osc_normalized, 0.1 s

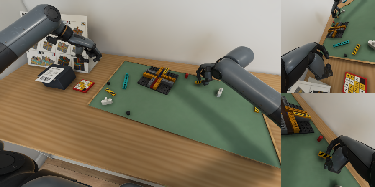R 679 -173 28, 0 0 -100, 96 29 0, 2, tips 17 31 108, 25 57 110, 6 43 73, -13 40 65. L 577 378 124, 1 0 -100, -62 79 0, 7, tips 17 -30 107, 25 -63 109, 6 -44 75, -13 -40 67. Base. Camera 128 19 458, 66 16 -73, 24 -97 0

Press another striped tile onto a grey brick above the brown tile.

[0.000, 0.000, 0.012, 0.000, -0.001, 0.007, 0.87, 0.000, -0.010, -0.001, 0.000, 0.019, -0.001, 0.000, 0.000, 0.000, 0.000, 0.000, 0.000, 0.000, 0.000, 0.000, 0.000, 0.000, 0.000, 0.85, 0.000, 0.000, 0.000, 0.000, 0.000, 0.000, 0.000, 0.000, 0.000, 0.000, 0.000, 0.000, 0.000, 0.000, 0.000]
